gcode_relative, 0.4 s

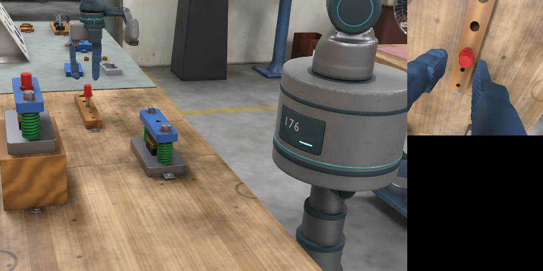R 486 -488 119, 0 0 -100, -95 30 1, 37. Base. Camera 1160 839 561, -59 -72 -38, -79 61 7

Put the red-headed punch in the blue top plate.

G91 G1 X2.6 Y-0.1 Z-26.8
